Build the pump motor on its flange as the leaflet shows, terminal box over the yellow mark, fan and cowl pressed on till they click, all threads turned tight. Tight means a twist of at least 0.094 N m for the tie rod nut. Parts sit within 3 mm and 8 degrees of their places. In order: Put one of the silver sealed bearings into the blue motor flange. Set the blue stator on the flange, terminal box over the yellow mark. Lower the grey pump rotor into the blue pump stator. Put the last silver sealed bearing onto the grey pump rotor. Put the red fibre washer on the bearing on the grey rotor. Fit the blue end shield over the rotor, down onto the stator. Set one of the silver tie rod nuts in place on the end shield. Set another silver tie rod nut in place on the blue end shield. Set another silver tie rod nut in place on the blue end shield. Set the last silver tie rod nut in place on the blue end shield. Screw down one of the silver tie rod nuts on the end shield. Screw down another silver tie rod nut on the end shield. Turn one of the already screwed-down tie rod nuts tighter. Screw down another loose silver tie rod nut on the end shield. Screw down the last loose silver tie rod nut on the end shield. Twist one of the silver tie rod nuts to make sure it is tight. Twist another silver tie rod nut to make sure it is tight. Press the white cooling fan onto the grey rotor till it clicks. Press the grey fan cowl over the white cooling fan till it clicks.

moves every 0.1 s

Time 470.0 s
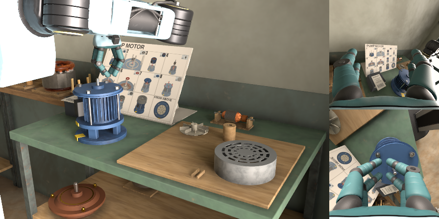C518 R451560530500600500413500451008t518488631i519512631m481512631r481488631e502518474 L369516583593507535535468412112t519566631i519434631m481434631r481566631e326568513

R457493473
R460504474
R466512478
R479518486
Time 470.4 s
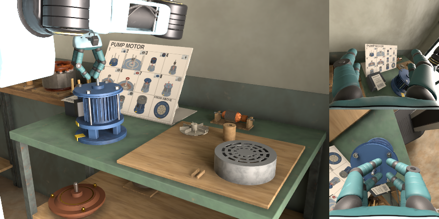C518 R437561522500600500413501451008t518488631i519512631m481512631r481488631e499516478 L369516583593507535535468412112t519566631i519434631m481434631r481566631e326568513

R489520492
R497514496
hold
R500502498
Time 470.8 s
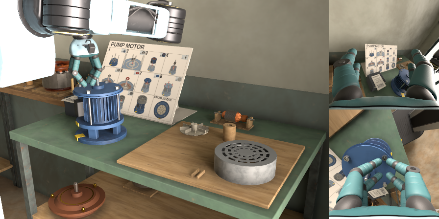C518 R436566521500600500413500451008t518488631i519512631m481512631r481488631e498519478 L369516583593507535535468412112t519566631i519434631m481434631r481566631e326568513

hold
hold
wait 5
R499503498500492500500
R497507498500484500500
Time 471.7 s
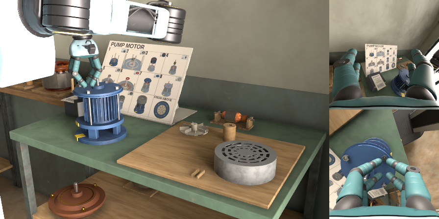C518 R436566521500600500414500449008t518488631i519512631m481512631r481488631e498519478 L369516583593507535535468412112t519566631i519434631m481434631r481566631e326568513

R496510497500477500500
R497509497500477500500
R498506497500484500500
hold
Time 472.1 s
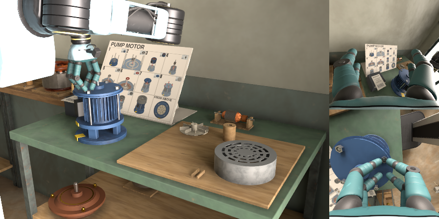C518 R434569520500600500430500429008t518488631i519512631m481512631r481488631e498520478 L369516583593507535535468412112t519566631i519434631m481434631r481566631e326568513

R500501498501497500500
hold
hold
R501500499500503500500t500505500i500496500m500495500r500504500
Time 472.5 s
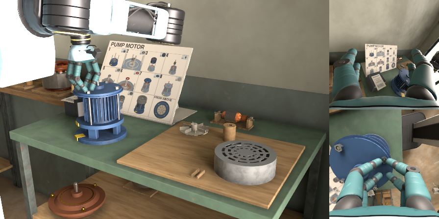C518 R434570520500600500431500428008t518488631i519512631m481512631r481488631e498520478 L369516583593507535535468412112t519566631i519434631m481434631r481566631e326568513

R501502500500507500500
R502504500500514500500t500505500i500496500m500495500r500504500
R503506500500519500500t500499500i500495500m500495500r500504500
R502506500500516500500r500504500
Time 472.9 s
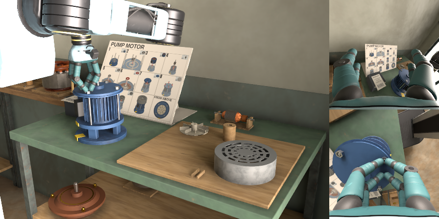C518 R435570521500600500420500440002t518491631i519509631m481507632r481493631e498520478 L369516583593507535535469412112t519566631i519434631m481434631r481566631e326568513

Ri500495500
Rt500507498i500492497m500491496r500508497
Rt500508497i500492496m500490495r500508496
hold
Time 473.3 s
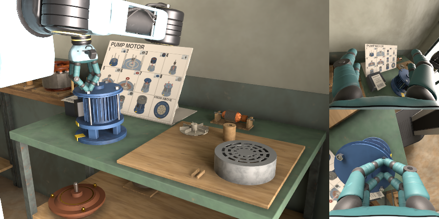C518 R435570521501600500417500444000t518493630i519506630m481505631r481494631e498521478 L369516583593507535535468412112t519566631i519434631m481434631r481566631e326568513

R502506499500502501500t500506498i500492496m500489494r500509495
R503505500501514501500i500490496m500488494r500511495
R504505500501525501500t500507497i500489495m500487493r500512494
R504505500501523500500i500488495m500486493r500513493
